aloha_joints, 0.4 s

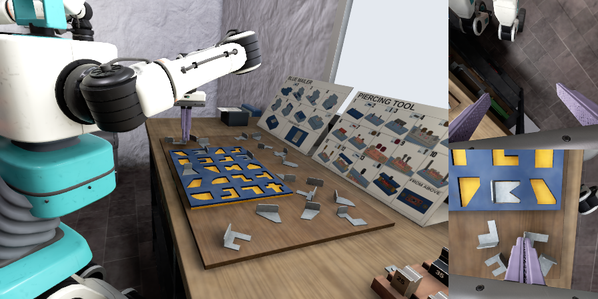R joints 108 19 -107 89 108 -80 25, 472 -59 46, 0 0 -100, -66 75 0, 1. L joints 149 61 -122 121 -57 96 -108, 331 275 182, 0 1 -100, -31 95 0, 128. Torso joints 288. Base. Camera -229 -604 350, 82 44 -36, 50 -86 8
[2.608, 1.071, -2.124, 2.119, -0.993, 1.679, -1.879, 1.00, 1.890, 0.328, -1.862, 1.562, 1.877, -1.398, 0.441, 0.01, 0.288, 0.000, 0.000, 0.000]

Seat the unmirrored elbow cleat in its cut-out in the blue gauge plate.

[2.607, 1.070, -2.124, 2.120, -0.993, 1.678, -1.878, 1.00, 1.945, 0.430, -1.849, 1.615, 1.905, -1.449, 0.366, 0.00, 0.288, 0.000, 0.000, 0.000]
